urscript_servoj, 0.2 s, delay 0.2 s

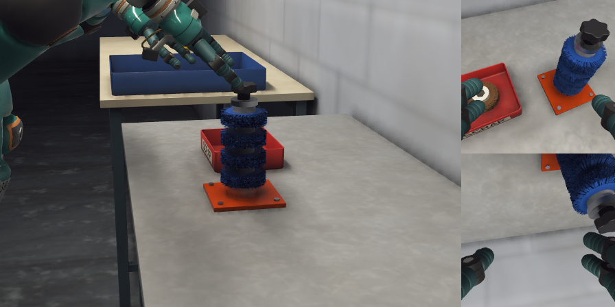R joints 151 91 -93 129 -99 74 169, 530 -216 273, 70 4 -71, 6 99 12, 85, tips 0 -52 146, 12 50 147, -12 50 147. L joints 113 68 -48 130 -109 80 -30, 512 54 258, 66 -39 -65, -51 -86 0, 104, tips 0 61 146, 12 -60 147, -12 -60 147. Torso joints 362. Base. Camera 222 -1274 464, 27 92 -29, 96 -28 0
servoj([2.6301, 1.5878, -1.6159, 2.2434, -1.7225, 1.2985, 2.9463]) # right
rq_move(84) # right
set_thumb([0.000, -0.052, 0.146]) # right
set_index([0.012, 0.050, 0.147]) # right
set_middle([-0.012, 0.050, 0.147]) # right
servoj([1.9721, 1.1864, -0.8325, 2.2624, -1.8981, 1.4016, -0.5265]) # left
rq_move(45) # left
set_thumb([0.000, 0.061, 0.146]) # left
set_index([0.012, -0.060, 0.147]) # left
set_middle([-0.012, -0.060, 0.147]) # left
set_torso([0.362])
set_base([0.000, 0.000, 0.0000])

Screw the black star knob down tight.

halt
